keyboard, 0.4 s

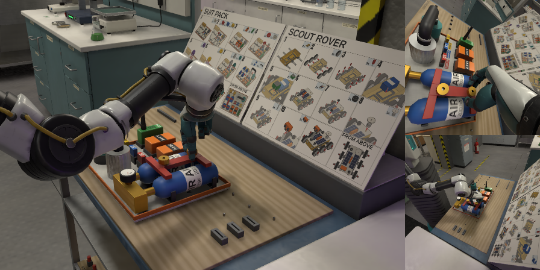R -28 459 916, 1 100 -1, -15 1 99, 31, tips 16 24 124, 24 69 126, 6 70 125, -10 40 66, -21 39 60. Base. Camera 535, 0 42 91, 100 0 0

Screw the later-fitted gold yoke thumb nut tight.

> d1 w1 q24 x1
